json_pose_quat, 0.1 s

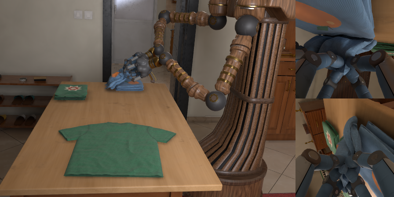R 725 -129 105, 81 37 -45, -57 66 -49, 9, tips 0 -14 174, 13 1 174, -3 14 174, -16 -2 175. L 726 -36 105, 81 -38 -45, -11 66 -74, 10, tips 0 15 175, 15 0 174, 1 -15 175, -13 0 173. Base. Camera 824 1811 584, -13 -94 -33, -99 11 5
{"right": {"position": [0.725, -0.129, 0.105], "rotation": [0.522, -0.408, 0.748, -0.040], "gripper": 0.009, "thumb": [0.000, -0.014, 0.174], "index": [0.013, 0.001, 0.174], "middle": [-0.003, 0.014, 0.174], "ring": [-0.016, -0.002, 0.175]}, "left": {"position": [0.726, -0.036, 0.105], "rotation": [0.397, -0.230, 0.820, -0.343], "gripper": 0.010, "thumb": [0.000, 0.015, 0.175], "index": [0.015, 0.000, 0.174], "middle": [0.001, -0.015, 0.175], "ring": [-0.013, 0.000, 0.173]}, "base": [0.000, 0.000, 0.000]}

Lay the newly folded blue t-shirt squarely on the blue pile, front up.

{"right": {"position": [0.714, -0.129, 0.099], "rotation": [0.516, -0.408, 0.753, -0.036], "gripper": 0.000, "thumb": [0.000, -0.001, 0.166], "index": [-0.008, 0.000, 0.160], "middle": [0.000, -0.007, 0.160], "ring": [0.008, 0.000, 0.159]}, "left": {"position": [0.715, -0.035, 0.099], "rotation": [0.389, -0.233, 0.824, -0.340], "gripper": 0.000, "thumb": [0.000, 0.001, 0.166], "index": [-0.006, 0.000, 0.160], "middle": [0.000, 0.008, 0.159], "ring": [0.008, 0.000, 0.159]}}
